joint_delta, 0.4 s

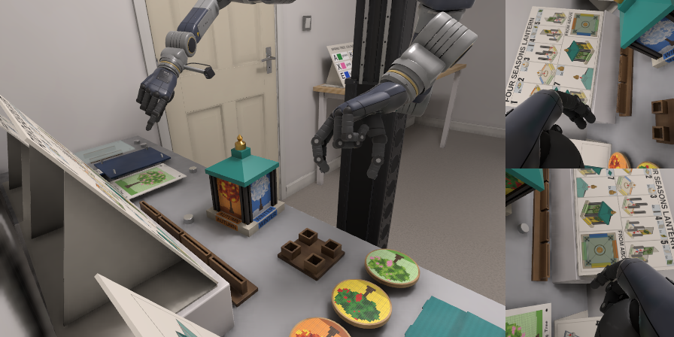R joints 94 90 -122 110 -111 12 150, 433 -365 986, 39 -27 -88, 67 74 7, 54, tips 15 0 124, 15 94 125, 7 44 74, -10 41 66, -21 39 59. L joints 52 -18 -32 129 28 -79 -83, 391 179 986, 44 17 -88, -57 81 -13, 60, tips 15 -9 124, 24 -84 125, 6 -85 125, -10 -40 66, -21 -39 60. Torso joints 684. Base. Camera 814 391 1204, -63 -65 -42, -69 72 -6

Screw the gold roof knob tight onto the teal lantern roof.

done
